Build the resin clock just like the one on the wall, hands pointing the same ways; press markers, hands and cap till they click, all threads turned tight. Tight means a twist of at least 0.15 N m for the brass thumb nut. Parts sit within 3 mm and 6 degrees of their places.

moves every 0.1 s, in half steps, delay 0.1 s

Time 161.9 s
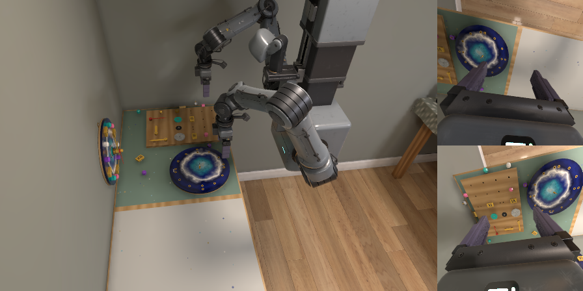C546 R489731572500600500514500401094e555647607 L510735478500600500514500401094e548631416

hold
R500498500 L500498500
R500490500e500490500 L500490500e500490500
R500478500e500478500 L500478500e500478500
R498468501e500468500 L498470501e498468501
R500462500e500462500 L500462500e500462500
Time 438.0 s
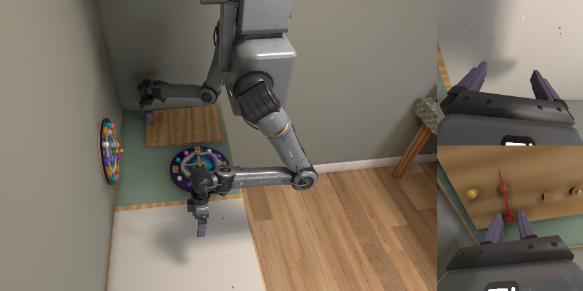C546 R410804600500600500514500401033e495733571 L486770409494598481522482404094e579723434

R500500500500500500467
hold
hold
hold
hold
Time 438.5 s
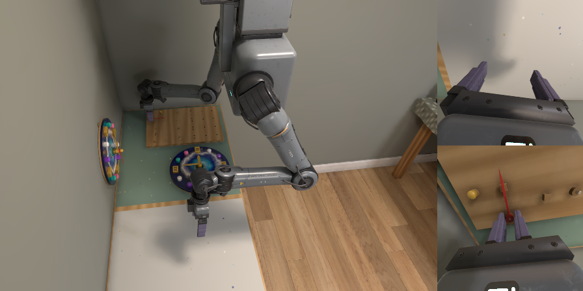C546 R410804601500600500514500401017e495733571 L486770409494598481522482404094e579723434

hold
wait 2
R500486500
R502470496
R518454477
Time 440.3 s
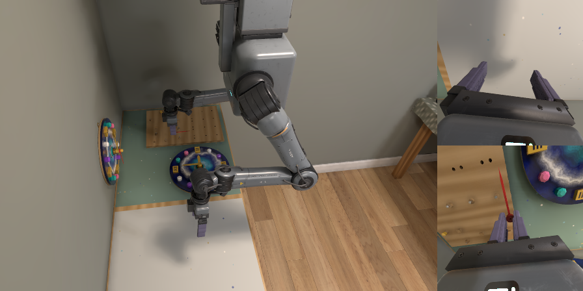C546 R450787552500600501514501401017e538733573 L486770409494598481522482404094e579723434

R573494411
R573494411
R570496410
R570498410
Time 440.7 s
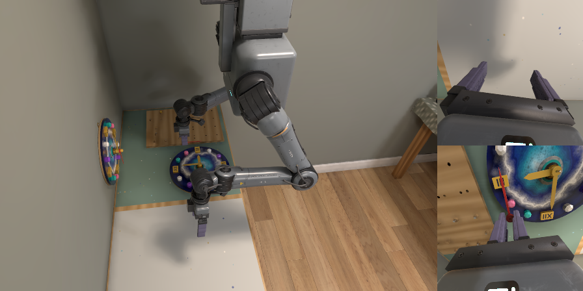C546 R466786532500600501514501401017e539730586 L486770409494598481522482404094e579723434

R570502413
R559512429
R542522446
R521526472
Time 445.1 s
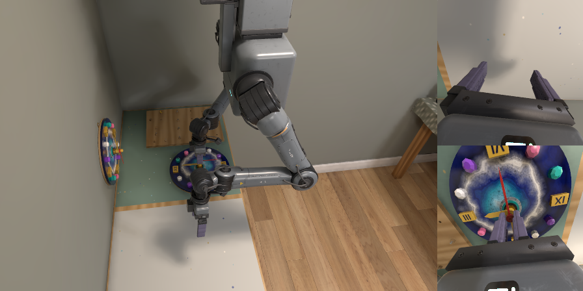C546 R484793511499600500513500401017e528731590 L486770409494598481522482404094e579723434

R507506500
R506506495
hold
R500506497
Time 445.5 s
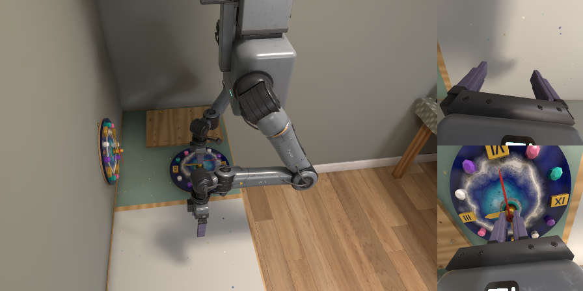C546 R484793511499600500513500401017e527731590 L486770409494598481522482404094e579723434

R500504500
hold
R500504500
R500506500
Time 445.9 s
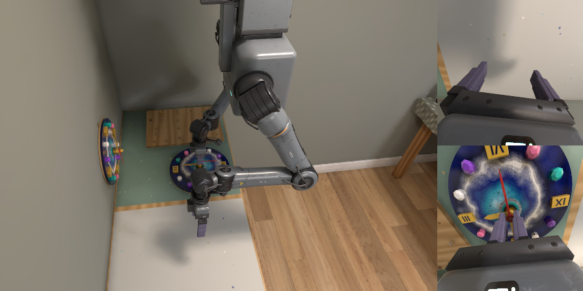C546 R484794511500600500513500401017e528731589 L486770409494598481522482404094e579723434

R500508500
R500508500
R500508500
R500508500
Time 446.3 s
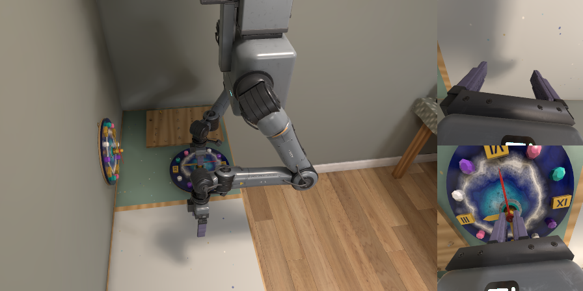C546 R484796511500600500513500401017e528732589 L486770409494598481522482404094e579723434

R500510500
hold
R502510499
R503508500499500498500
hold
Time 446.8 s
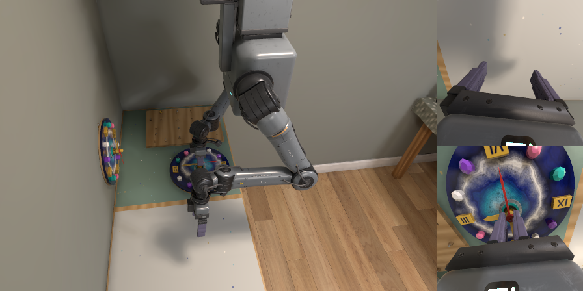C546 R484796511500600500513500401017e528732589 L486770409494598481522482404094e579722434

hold
R500500500
hold
hold
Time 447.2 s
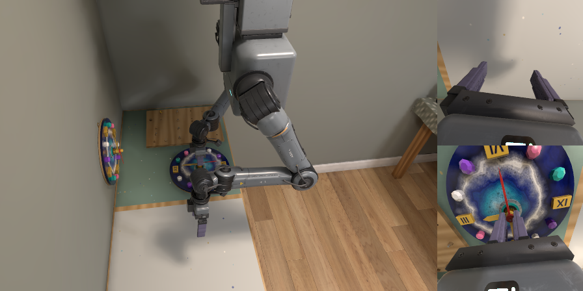C546 R484796511500600500513500401017e529732588 L486770409494598481522482404094e579723434

hold
hold
R502500499500500500516
hold
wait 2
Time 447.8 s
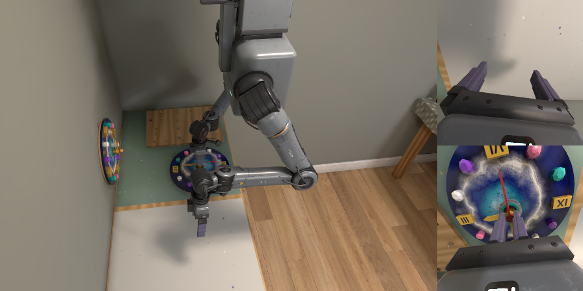C546 R484796511500600500513500401017e529732588 L486770409494598481522482404094e579723434

hold
hold
hold
hold
R498486501
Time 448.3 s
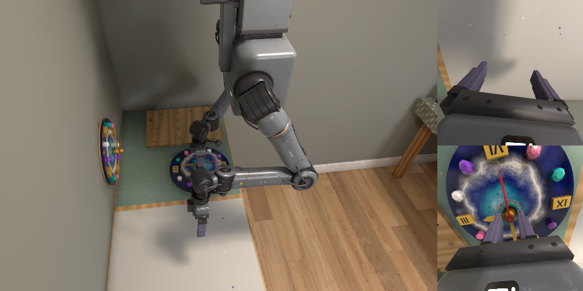C546 R484796510500600500513500401033e529732588 L486770409494598481522482404094e579723434

R495472506500502500496
R480464533500512500500
R464464562500522500500
R453474585500530500500
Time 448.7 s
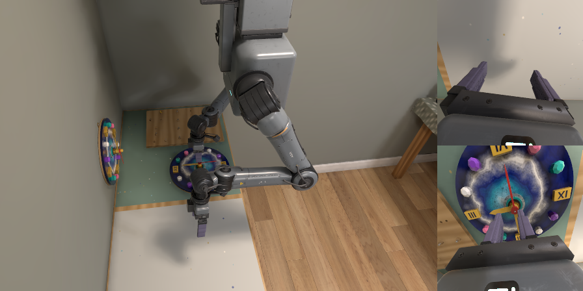C546 R481790515500600499507499400029e530731590 L486770409494598481522482404094e579723434

R445488596500534500500
R440494600501536502500
R441496601501536502500
R439498603501536502500
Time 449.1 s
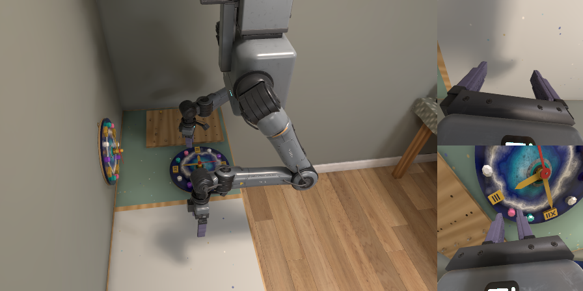C546 R469787536500600499481499402029e542728588 L486770409494598481522482404094e579723434

R441500601503536500500
R441500601503536500500
R439500603501536502500
R438502601500536500500
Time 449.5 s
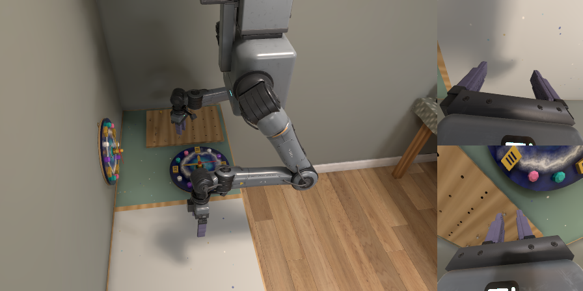C546 R457787559500600499456499410029e545730575 L486770409494598481522482404094e579723434

R438502601502536499500
R438504601503536500500
R438506601501536502500
R440508600501536502500
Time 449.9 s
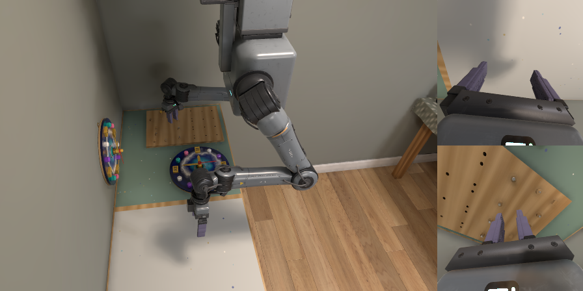C546 R444787581500600500433500426029e534734568 L486770409494598481522482404094e579723434

R438508601501536502500
R439508603502536499500
R440512597502536499500
R446522588501532502500
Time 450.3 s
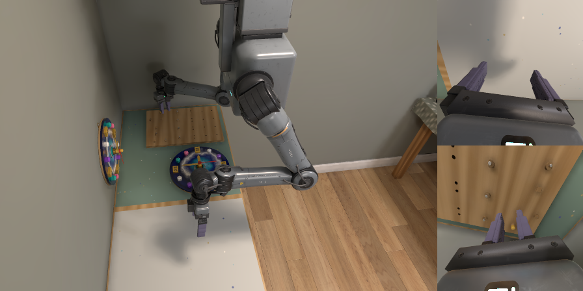C546 R431789603501600499415500447029e515736569 L486770409494598481522482404094e579723434

R457534572501526502500
R475536544501514502500
R489530516
R498518501500502500500
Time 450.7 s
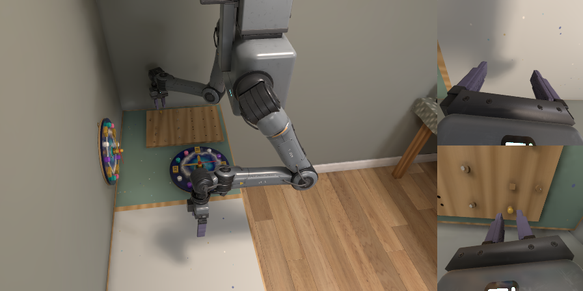C546 R423796617500600499408499461029e500734572 L486770409494598481522482404094e579723434

hold
R500500500
hold
hold
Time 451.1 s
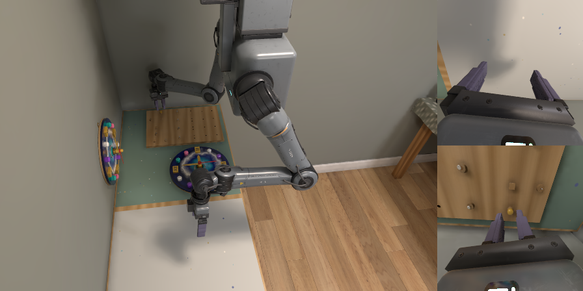C546 R423798616500600499408500461029e499734571 L486770409494598481522482404094e579723434

hold
R499516498502498499500
R499532496
R499530496
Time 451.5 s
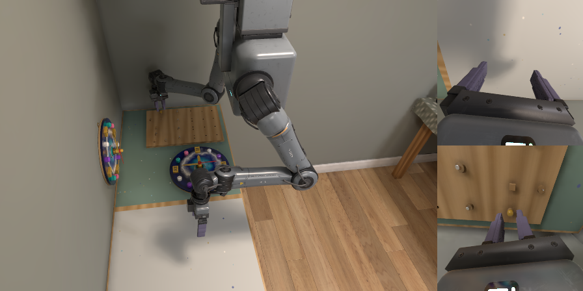C546 R423800616500600500408500461029e499734571 L486770409494598481522482404094e579723434

R499522498
hold
hold
R501500502
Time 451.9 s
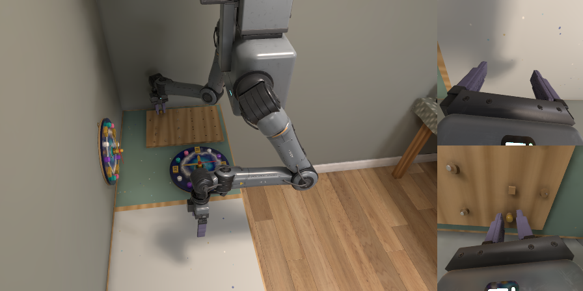C546 R423804616500600500408500460029e497734570 L486770409494598481522482404094e579723434

R501500502500500500471
hold
R500500500
hold
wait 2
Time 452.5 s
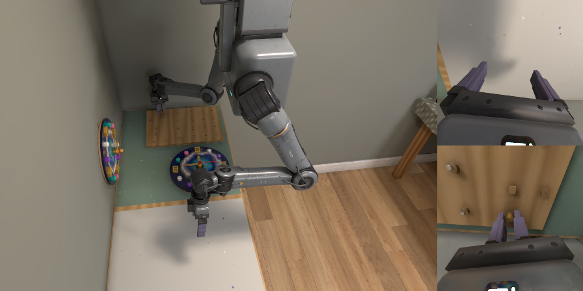C546 R423804616500600500408500460014e497734570 L486770409494598481522482404094e579723434

hold
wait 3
R500486500
R502468496
R517452472500496500500
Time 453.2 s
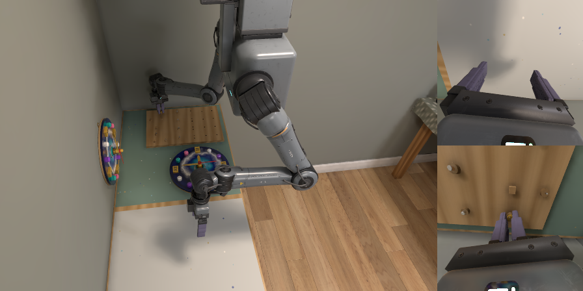C546 R423803616500600500408500461012e498734570 L486770409494598481522482404094e579723434

R533446443500494500500
R548460417500492500500
R555474404500490500500
R559484396499488498500
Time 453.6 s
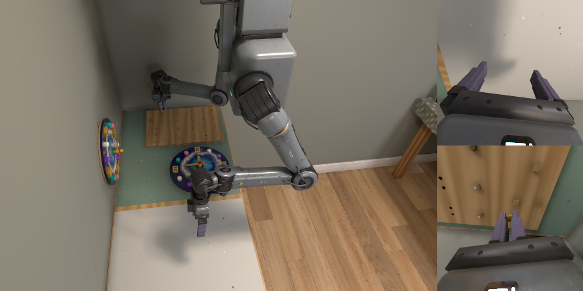C546 R429792605500600501410500457012e510736570 L486770409494598481522482404094e579723434

R561488395499488498500
R561490395499488498500
R561490395497490500500
R559490396498490501500
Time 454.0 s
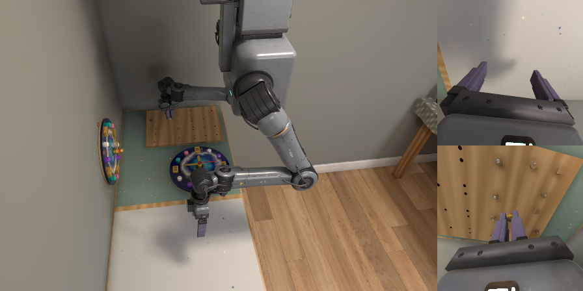C546 R442789582500600501414501449012e529735570 L486770409494598481522482404094e579723434

R559490396500488500500
R561492397499488498500
R559492396499488498500
R558494394498490501500
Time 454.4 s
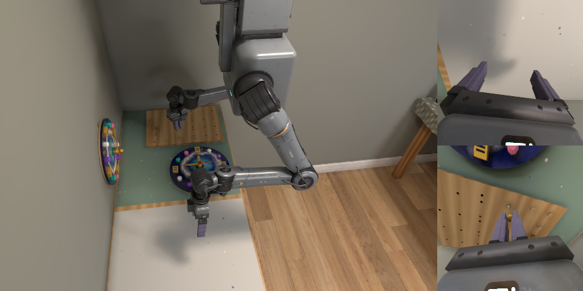C546 R455787560500600501419500442012e541731579 L486770409494598481522482404094e579723434

R559494396498490501500
R560494393499488498500
R558494394499488498500
R558496397499490498500
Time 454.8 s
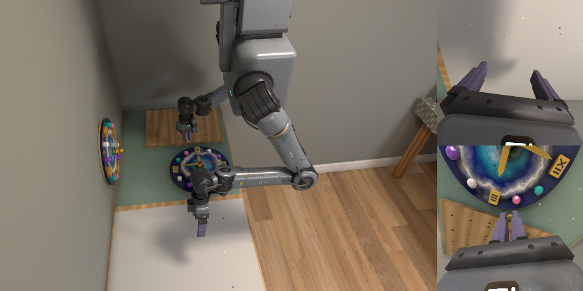C546 R469786537500600501424500435012e536729593 L486770409494598481522482404094e579723434

R559500399499490498500
R547512413498490501500
R537522432498492501500
R521526462
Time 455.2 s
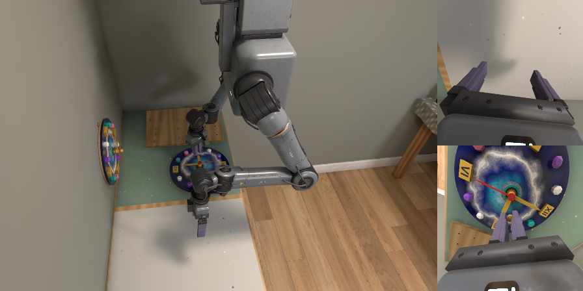C546 R481786516500600501429500430012e522731594 L486770409494598480522482404094e579722433

R505524486
R500516500
hold
hold
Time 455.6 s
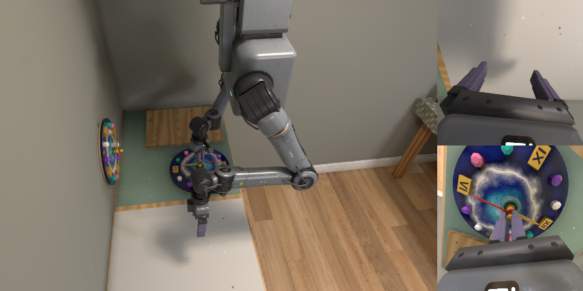C546 R484791511500600500430500428012e522732590 L486770409494598481522482404094e579723434

hold
hold
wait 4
R499504498500500497500
R499510496
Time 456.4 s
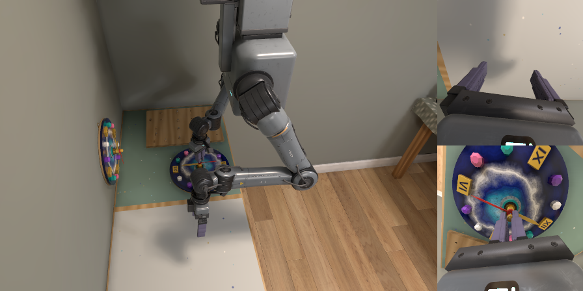C546 R484791511500600500430500428012e522732590 L486770409494598481522482404094e579723434

hold
R500504500
R498504501
R500506500
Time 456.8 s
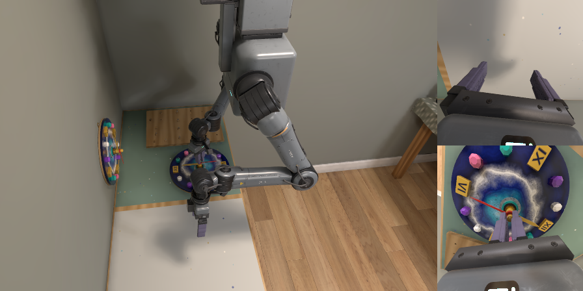C546 R484792510501600501430501428012e523732589 L486770409494598481522482404094e579723434

R502508499
R500506500
R500506500
hold
hold
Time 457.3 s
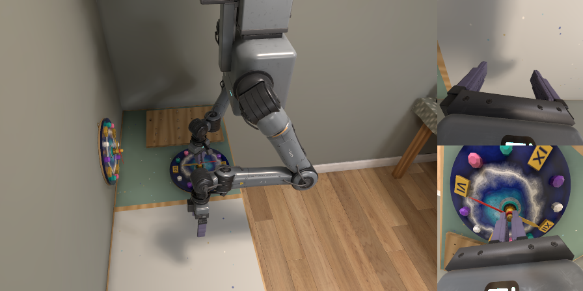C546 R484793510501600500430501428012e524732588 L486770409494598481522482404094e579722434

R500508500
hold
R500506500
hold
R500504503
R501504502
R503506500
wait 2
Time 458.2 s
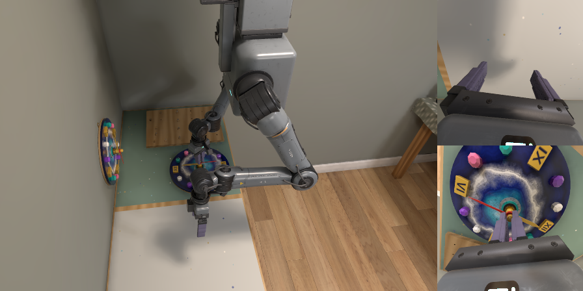C546 R484793510501600500430501428012e524732588 L486770409494598481522482404094e579723434

R503506498
hold
R500506497
R499504498
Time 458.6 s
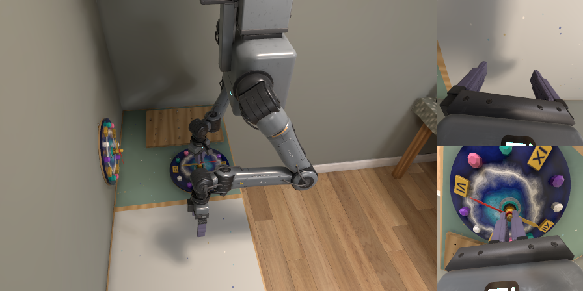C546 R484793510501600501430501429012e523732588 L486770409494598481522482404094e579723434

hold
hold
R498506501
R497506502
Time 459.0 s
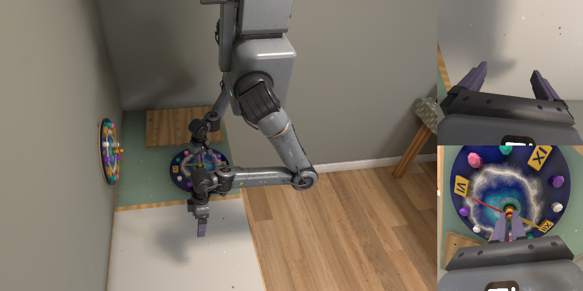C546 R484793510501600501430501428012e524732588 L486770409494598481522482404094e579723434

R498506504
R499504506
R500504507
R504506505
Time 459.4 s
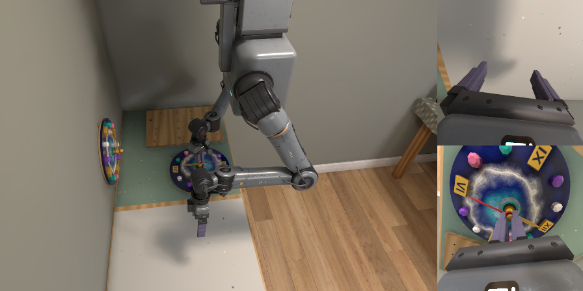C546 R483793510501600500430501428012e524732588 L486770409494598481522482404094e579723434

R505506504
R507506500
R509506498
R509506498
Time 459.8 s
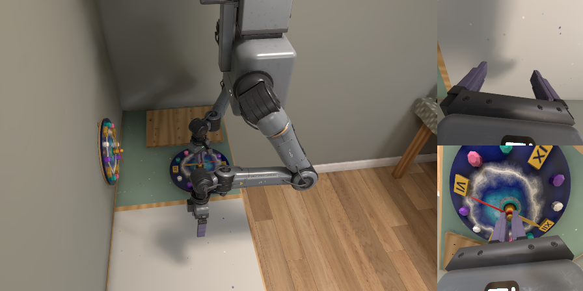C546 R484793511500600500430500429012e524732589 L486770409494598481522482404094e579723434

hold
R504504499
R502504499
R502504499
